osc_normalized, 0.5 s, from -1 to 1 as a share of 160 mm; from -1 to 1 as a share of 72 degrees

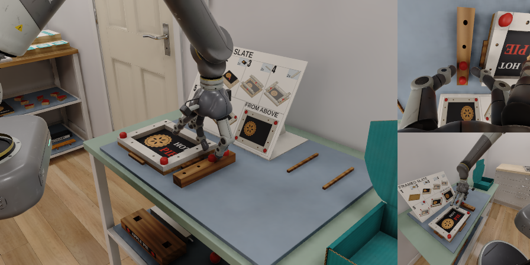R 556 203 83, -2 3 -100, -41 91 4, 32, tips 0 -29 176, 30 124 157, 0 26 178, -30 124 157. Base. Camera 298 -665 563, 22 87 -43, 96 -27 -4

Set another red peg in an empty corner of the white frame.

[0.003, 0.014, -0.123, 0.000, 0.000, 0.000, 0.57, 0.000, 0.000, 0.000, 0.000, 0.000, 0.000, 0.000, 0.000, 0.000, 0.000, 0.000, 0.000, 0.000, 0.000, 0.000]
